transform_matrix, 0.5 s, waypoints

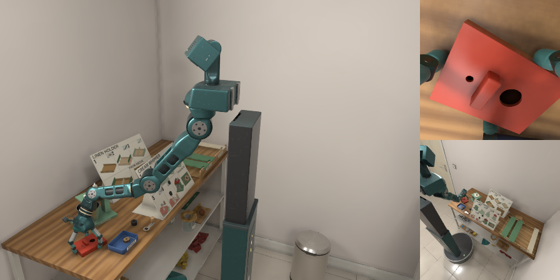R 549 221 859, 0 0 -100, -38 -93 0, 104, tips 0 -59 153, 52 30 153, -54 31 153. Base. Camera -343 1187 1861, 28 -89 -37, -95 -31 2
matrix: 0.926 -0.378 0.003 0.549 -0.378 -0.926 0.003 0.221 0.002 -0.003 -1.000 0.859; gripper: 0.104; thumb: 0.000 -0.059 0.153; index: 0.052 0.030 0.153; middle: -0.054 0.031 0.153
base: 0.000 0.000 0.000

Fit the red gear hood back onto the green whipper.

matrix: 0.922 -0.386 0.004 0.551 -0.386 -0.922 0.003 0.208 0.003 -0.004 -1.000 0.902; gripper: 0.089; thumb: 0.000 -0.056 0.153; index: 0.041 0.024 0.153; middle: -0.043 0.024 0.153
